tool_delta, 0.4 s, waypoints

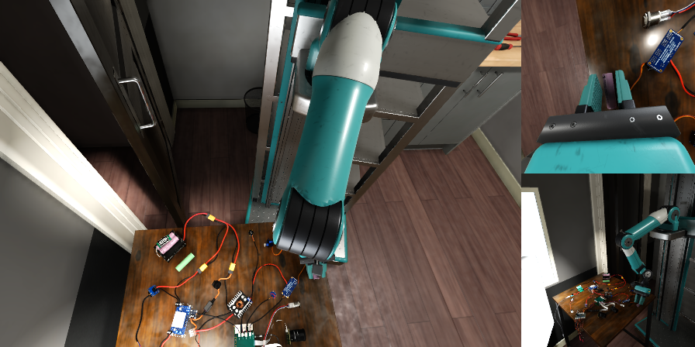R 215 766 155, 15 79 -59, -99 12 -9, 25. Camera 1462, 6 85 53, 100 -7 0

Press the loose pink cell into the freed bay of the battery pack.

R502500497500500500483
